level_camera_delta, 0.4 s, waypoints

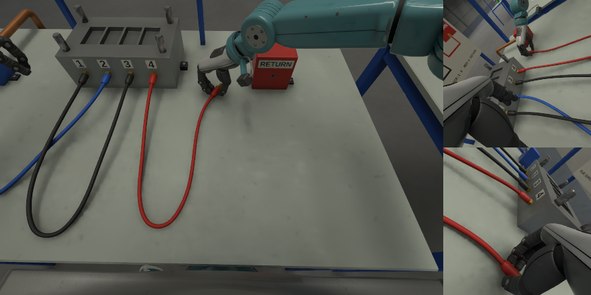R -17 403 426, 4 100 9, -90 -1 43, 18, tips 15 30 124, 24 64 126, 6 62 126. L -413 254 291, 0 100 0, -78 0 -63, 96, tips 15 12 123, 21 -104 125, 4 -107 125. Base. Head 1 59. Camera 419, 0 86 52, 100 0 0

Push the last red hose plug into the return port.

R501503499500500499482t500499500i499490499m500498499 L500500500t500500500i500498499m500500500 B500500500 E500500
